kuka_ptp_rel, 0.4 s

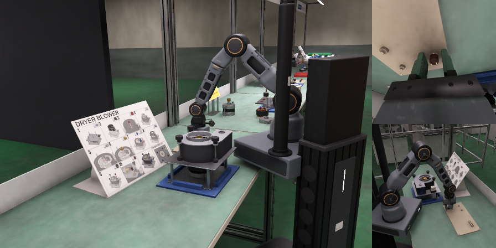R joints -38 37 116 0 26 103, 377 245 28, 0 0 -100, -91 -42 0, 33. Torso joints 529. Base. Camera -864 1072 550, 82 -50 -26, -53 -85 -3

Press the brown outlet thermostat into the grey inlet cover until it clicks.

PTP_REL {A1 -0.06, A2 0.19, A3 -0.15, A4 -0.02, A5 -0.02, A6 0.09}
GRIP(0.0)
